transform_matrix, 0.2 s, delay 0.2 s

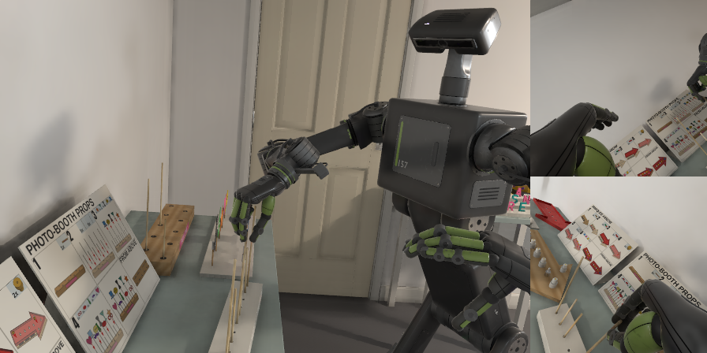R 517 -24 1006, 21 12 -97, 97 11 23, 5, tips 15 34 124, 16 58 127, 4 50 122, -10 40 66, -22 38 59. L 446 423 1107, 55 -56 -62, -43 44 -79, 96, tips 15 12 123, 21 -106 124, 4 -106 125, -13 -107 122, -28 -104 102. Base. Camera 902 817 1371, -43 -87 -24, -90 42 8
right matrix: -0.132 0.968 0.212 0.517 0.987 0.107 0.122 -0.024 0.095 0.225 -0.970 1.006; gripper: 0.005; thumb: 0.015 0.034 0.124; index: 0.016 0.058 0.127; middle: 0.004 0.050 0.122; ring: -0.010 0.040 0.066; little: -0.022 0.038 0.059
left matrix: -0.714 -0.435 0.549 0.446 -0.700 0.439 -0.563 0.423 0.004 -0.787 -0.617 1.107; gripper: 0.096; thumb: 0.015 0.012 0.123; index: 0.021 -0.106 0.124; middle: 0.004 -0.106 0.125; ring: -0.013 -0.107 0.122; little: -0.028 -0.104 0.102
base: 0.000 0.000 0.000

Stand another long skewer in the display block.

right matrix: -0.132 0.968 0.212 0.517 0.987 0.108 0.122 -0.023 0.096 0.226 -0.970 1.002; gripper: 0.000; thumb: 0.016 0.041 0.122; index: 0.016 0.059 0.127; middle: 0.004 0.051 0.122; ring: -0.010 0.040 0.067; little: -0.021 0.038 0.059
left matrix: -0.714 -0.435 0.549 0.446 -0.700 0.438 -0.564 0.423 0.005 -0.787 -0.617 1.107
